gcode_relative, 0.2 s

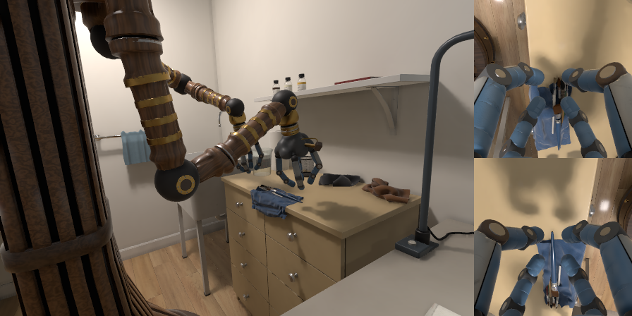R 592 -176 244, 24 1 -97, -69 71 -16, 40, tips 0 -30 178, 30 0 179, 0 30 179, -30 0 179. L 580 141 244, 19 0 -98, 70 70 14, 40, tips 0 30 179, 30 0 179, 0 -30 179, -30 0 178. Base. Camera 0 -781 494, 48 86 -18, 86 -50 -7

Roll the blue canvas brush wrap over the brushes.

T1 G91 G1 X17.6 Y-8.4 Z0.1 A-0.2 B2.2 C0.0 S40.4
T2 G91 G1 X16.7 Y3.9 Z0.0 A0.1 B2.9 C0.0 S40.5
